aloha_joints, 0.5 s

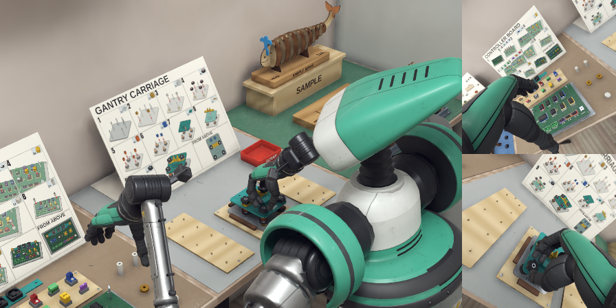R joints 105 56 -105 135 50 -74 83, 430 -111 923, 0 -1 -100, 100 8 0, 20, tips 15 29 124, 24 65 125, 7 64 125, -10 40 65, -21 39 58. L joints -12 72 60 131 85 -98 25, 363 381 1115, 0 0 -100, -100 0 0, 96, tips 15 12 123, 21 -106 124, 4 -106 125, -13 -107 122, -28 -104 102. Torso joints 237. Base. Camera -591 1088 2065, 58 -61 -53, -73 -68 -1
[-0.202, 1.265, 1.054, 2.280, 1.476, -1.718, 0.442, 1.00, 0.015, 0.012, 0.123, 0.021, -0.106, 0.124, 0.004, -0.106, 0.125, -0.013, -0.107, 0.122, -0.028, -0.104, 0.102, 1.831, 0.972, -1.825, 2.358, 0.865, -1.289, 1.444, 0.21, 0.015, 0.029, 0.124, 0.024, 0.065, 0.125, 0.007, 0.064, 0.125, -0.010, 0.040, 0.065, -0.021, 0.039, 0.058, 0.237, 0.000, 0.000, 0.000]

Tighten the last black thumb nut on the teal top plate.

[-0.200, 1.268, 1.055, 2.280, 1.478, -1.719, 0.443, 1.00, 0.015, 0.012, 0.123, 0.021, -0.106, 0.124, 0.004, -0.106, 0.125, -0.013, -0.107, 0.122, -0.028, -0.104, 0.102, 1.902, 1.132, -1.890, 2.192, 1.499, -0.772, 0.094, 0.10, 0.015, 0.034, 0.125, 0.024, 0.059, 0.126, 0.006, 0.058, 0.125, -0.010, 0.040, 0.066, -0.021, 0.039, 0.060, 0.236, 0.000, 0.000, 0.000]
